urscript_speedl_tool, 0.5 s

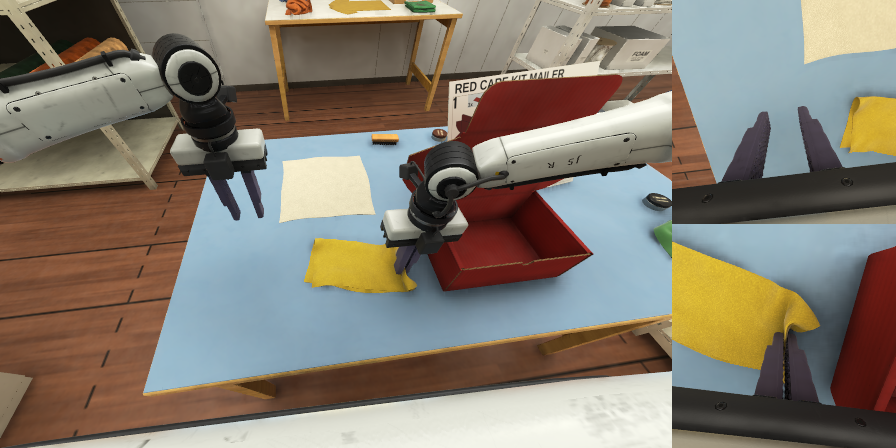R 142 470 254, -3 100 -1, 99 4 13, 4. L -179 375 329, 0 100 0, 99 0 14, 36. Base. Head -6 52. Camera 487, 0 78 62, 100 0 0

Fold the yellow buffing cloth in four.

speedl(in_tool([0.008, -0.051, -0.127, -0.05, 0.00, 0.00]), a=5) # right
rq_move(253) # right
speedl(in_tool([0.000, 0.000, 0.000, 0.00, 0.00, 0.00]), a=5) # left
rq_move(183) # left
set_base([0.000, 0.000, 0.000])
set_head([0.00, 0.00])
